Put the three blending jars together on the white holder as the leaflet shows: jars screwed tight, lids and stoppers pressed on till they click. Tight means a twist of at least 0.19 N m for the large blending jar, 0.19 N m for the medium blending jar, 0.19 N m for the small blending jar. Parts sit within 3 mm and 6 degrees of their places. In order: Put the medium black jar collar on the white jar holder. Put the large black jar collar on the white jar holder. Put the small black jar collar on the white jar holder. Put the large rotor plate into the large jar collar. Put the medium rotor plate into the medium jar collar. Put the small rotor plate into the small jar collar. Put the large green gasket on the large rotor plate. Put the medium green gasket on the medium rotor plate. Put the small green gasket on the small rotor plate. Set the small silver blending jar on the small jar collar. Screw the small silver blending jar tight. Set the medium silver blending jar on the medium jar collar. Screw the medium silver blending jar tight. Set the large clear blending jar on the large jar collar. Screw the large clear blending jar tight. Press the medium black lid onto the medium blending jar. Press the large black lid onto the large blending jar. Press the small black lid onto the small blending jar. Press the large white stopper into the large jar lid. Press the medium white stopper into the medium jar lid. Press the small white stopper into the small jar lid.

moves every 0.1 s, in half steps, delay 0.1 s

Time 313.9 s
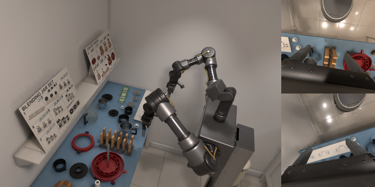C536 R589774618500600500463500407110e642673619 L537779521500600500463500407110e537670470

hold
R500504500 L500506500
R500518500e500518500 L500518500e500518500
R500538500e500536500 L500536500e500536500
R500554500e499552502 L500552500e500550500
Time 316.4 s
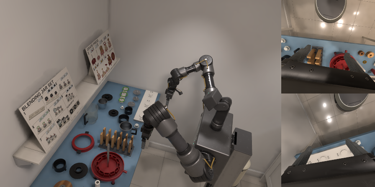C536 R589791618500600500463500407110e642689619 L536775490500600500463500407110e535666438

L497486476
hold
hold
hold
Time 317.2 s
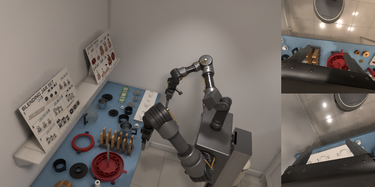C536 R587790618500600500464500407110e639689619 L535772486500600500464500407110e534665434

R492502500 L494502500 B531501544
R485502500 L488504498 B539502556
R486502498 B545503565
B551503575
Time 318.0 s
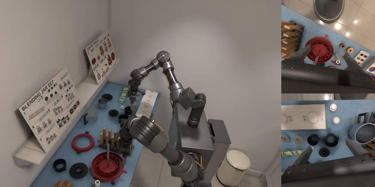C536 R499791596500600500500500400110e549689616 L499773455500600500500500400110e518665406

R504498499 B538502553
B528501541
R510498503 B518501525
L509496505
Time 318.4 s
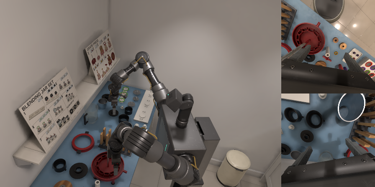C536 R472791581501600500512500401110e519689608 L489773441500600500512500401110e515665395

R511498505 L506496506
hold
hold
hold
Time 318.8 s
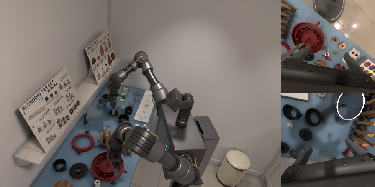C536 R474791582500600500512500401110e520689608 L490772442500600500512500401110e514665396

hold
hold
hold
R504500501499500502490
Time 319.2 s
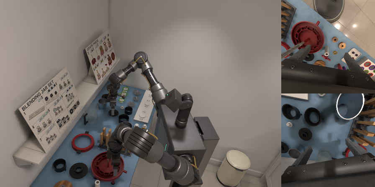C536 R473791582500600500512500401110e519689608 L490773441500600500512500401110e514665396

R501504504500500508500
R500510506499498516500
R498518508497496529500
R494522506495494542500
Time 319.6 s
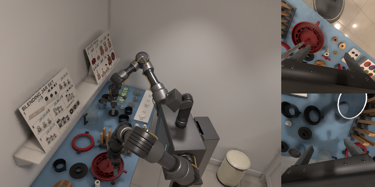C536 R473792583490600499514500401100e525693613 L489773441500600500512500401110e515665396

R485518500492494554500
R474508488492494560500
R461494469492492560500e581642557
R452484452491492556500e554616534
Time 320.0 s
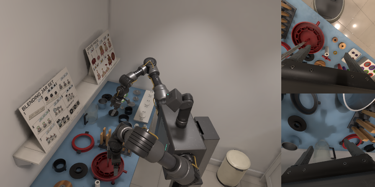C536 R469794581455589492518500402100e542715627 L490772442500600500512500401110e514665396

R443478434490492551500e517636518
R440476425492494546500e489670501 Le500500500
R443478421493496536500e456688480
R447478423496496528500e434642465
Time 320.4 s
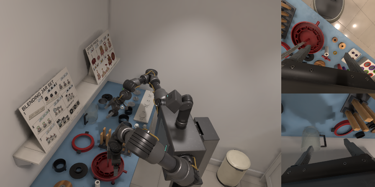C536 R458790567432571484522500403100e542745628 L490772441500600500512500401110e515665395

R448488419496496520500e416608455
R443488407497496516500e397576447
R440490396496498513500e382550434
R438496389497498510500e374522427
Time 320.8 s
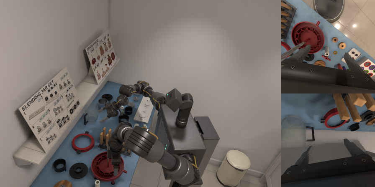C536 R448788550424563480525500403100e523761617 L490773442500600500512500401110e515665396

R439504387e372502420
R441510387500498500500e374486413
R444518390501498496500e387476412
R446524391502498494500e398470410
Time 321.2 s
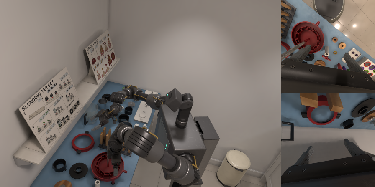C536 R437790529424561479526500403100e500760601 L490773442500600500512500401110e515665396

R446530391502500492500e404464405
R445536393502500492500e415462409
R444542399502500492500e430472409
R442548402502500492500e444498409
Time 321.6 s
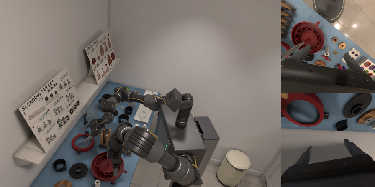C536 R427796508427565481526501403100e484754583 L490773441500600500512500401110e515665396

R442552404500500492500e458526405
R441560406500500492500e468542406
R441564415500500494500
R441568427500500494500
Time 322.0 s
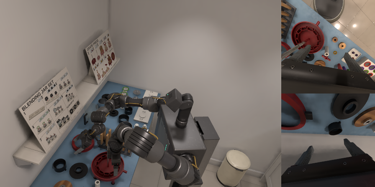C536 R415807490430569482526501403100e477759565 L490773441500600500512500401110e515665396

R443564440
R450558457
R461548471
R466540481
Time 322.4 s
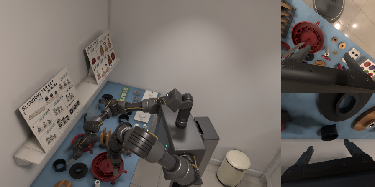C536 R406817480431570482525501403100e476764554 L490773441500600500512500401110e515665396

R474532488
R485520493
hold
hold
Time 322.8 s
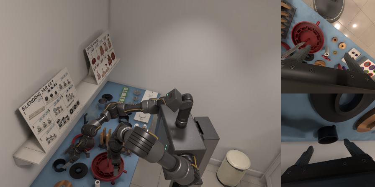C536 R402822478431570482526500403100e476765551 L490773441500600500512500401110e515665396

hold
R496508501501500498500
R486518498
R477528493501498498500
